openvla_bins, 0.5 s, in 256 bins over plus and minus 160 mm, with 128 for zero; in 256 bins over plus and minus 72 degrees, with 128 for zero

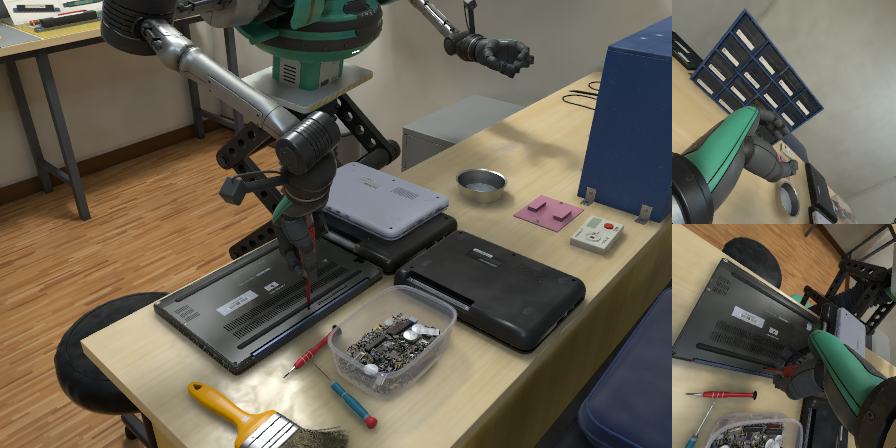R -41 67 866, 26 91 33, -45 -18 87, 10, tips 15 33 124, 24 58 125, 6 57 125, -10 44 56, -22 42 50. L 373 -357 1317, -19 52 -83, -98 -5 20, 42, tips 15 -18 124, 23 -75 126, 6 -75 125, -10 -40 66, -21 -39 60. Base. Camera 584, -2 -86 -51

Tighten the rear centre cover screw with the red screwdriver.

130 128 128 130 158 146 2 128 128 128 128 128 128 128 128 128 128 128 128 128 128 128 128 128 128 128 128 128 112 128 128 128 128 128 128 128 128 128 128 128 128 128 128 128 128 128 128
